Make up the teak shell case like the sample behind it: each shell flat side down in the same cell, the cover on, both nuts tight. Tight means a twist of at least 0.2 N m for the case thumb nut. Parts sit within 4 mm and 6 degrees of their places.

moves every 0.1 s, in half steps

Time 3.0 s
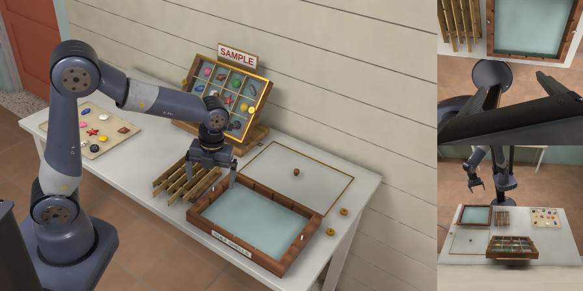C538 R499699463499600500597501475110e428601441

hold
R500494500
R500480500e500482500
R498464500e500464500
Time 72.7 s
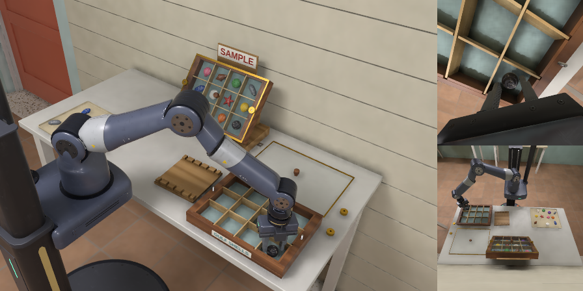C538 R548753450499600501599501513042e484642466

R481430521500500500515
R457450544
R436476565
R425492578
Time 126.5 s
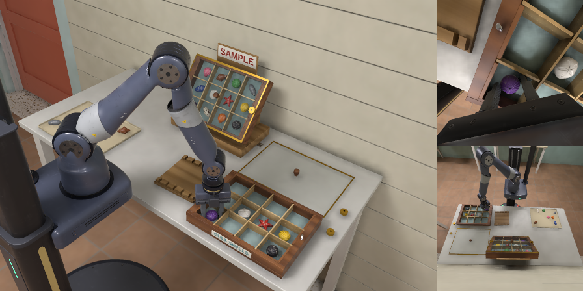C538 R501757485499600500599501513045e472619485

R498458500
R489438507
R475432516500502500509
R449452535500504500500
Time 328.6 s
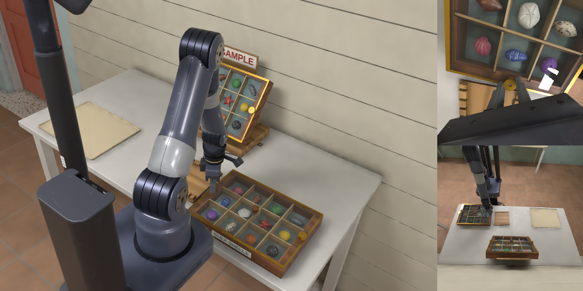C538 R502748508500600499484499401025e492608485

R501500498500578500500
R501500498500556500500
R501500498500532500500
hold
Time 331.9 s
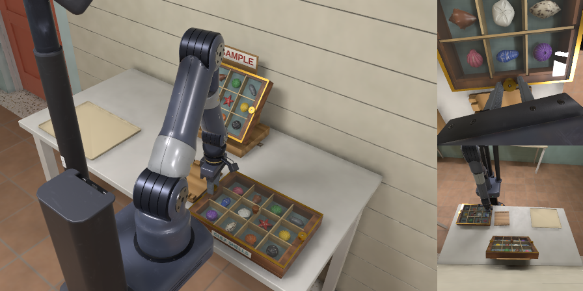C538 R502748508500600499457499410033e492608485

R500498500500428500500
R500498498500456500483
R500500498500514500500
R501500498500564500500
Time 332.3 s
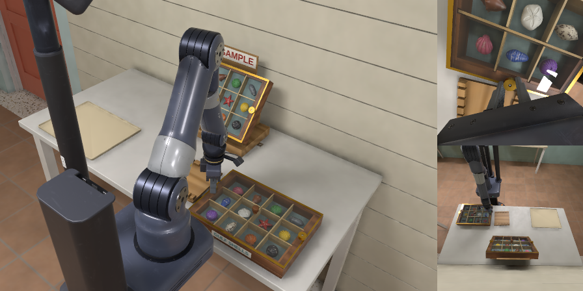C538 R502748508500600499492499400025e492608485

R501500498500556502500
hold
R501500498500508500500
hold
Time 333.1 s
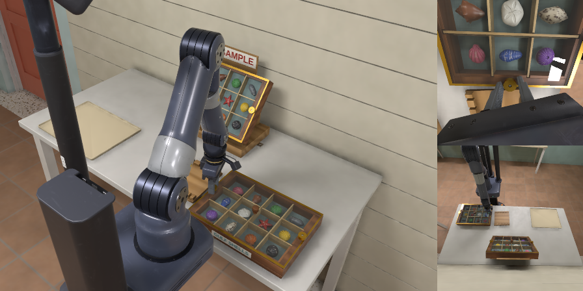C538 R502748508500600499469499405037e493608485

R500498498
R500496498
R500480498
R500458498
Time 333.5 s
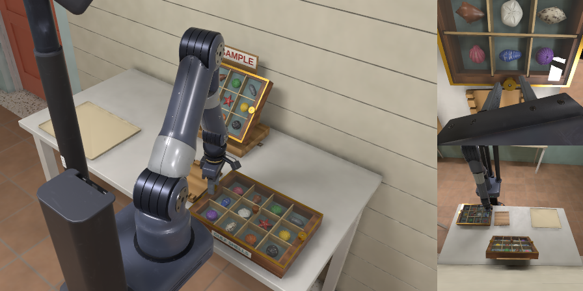C538 R502746508500600499468499405039e492607484

R500428498
R500406498
R500400498
R501408498
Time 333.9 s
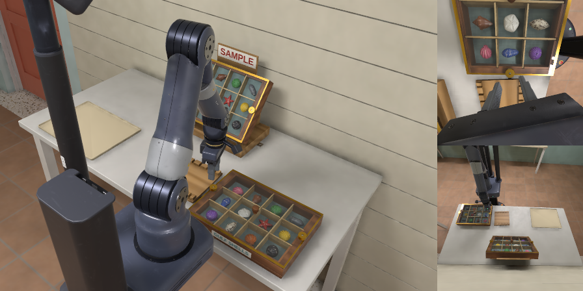C538 R502728508500600500468500405039e485596468

R501436498
R500460500
R500482500
hold
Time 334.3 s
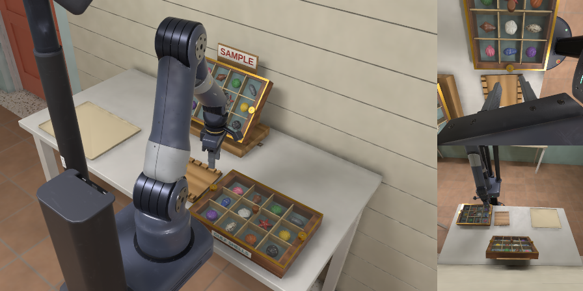C538 R502718508500600499468499405039e482593460

hold
hold
hold
hold
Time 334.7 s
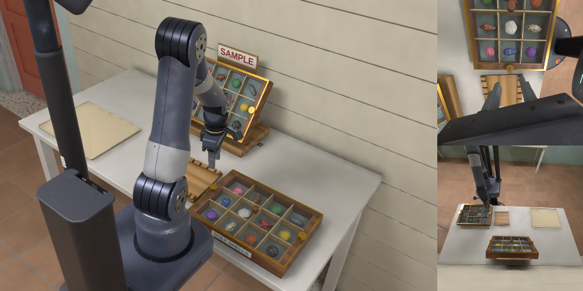C538 R502718508500600499468499405039e482593460

hold
hold
hold
hold
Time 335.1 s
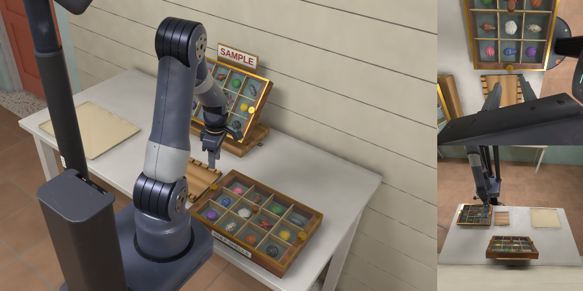C538 R502718508500600499468499405039e482593460

done
